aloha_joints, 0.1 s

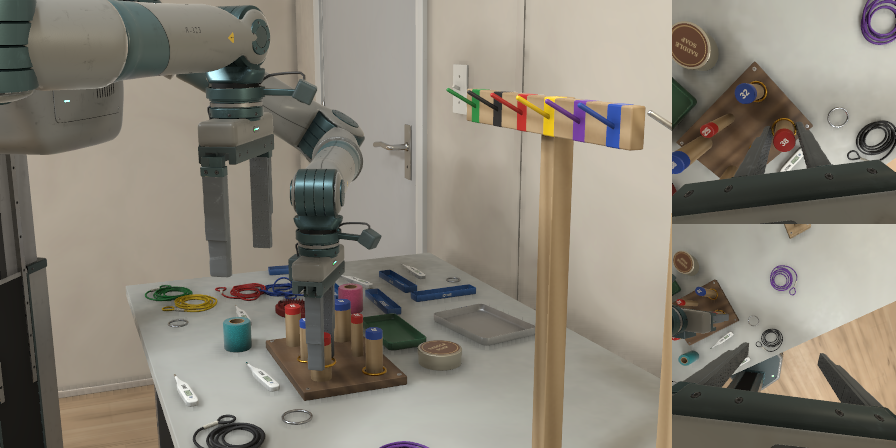R joints 83 51 -88 129 84 -90 78, 468 -233 1061, 0 0 -100, 0 -100 0, 128. L joints 56 18 -89 100 57 -87 83, 491 12 832, 0 0 -100, 0 -100 0, 45. Torso joints 843. Base. Camera 851 -1173 1317, -26 94 -22, 96 26 -2
[0.985, 0.318, -1.545, 1.753, 0.994, -1.513, 1.443, 0.35, 1.445, 0.899, -1.530, 2.257, 1.471, -1.575, 1.357, 1.00, 0.843, 0.000, 0.000, 0.000]

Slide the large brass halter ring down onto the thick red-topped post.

[0.956, 0.311, -1.559, 1.712, 0.961, -1.476, 1.425, 0.31, 1.445, 0.899, -1.530, 2.257, 1.471, -1.575, 1.357, 1.00, 0.843, 0.000, 0.000, 0.000]
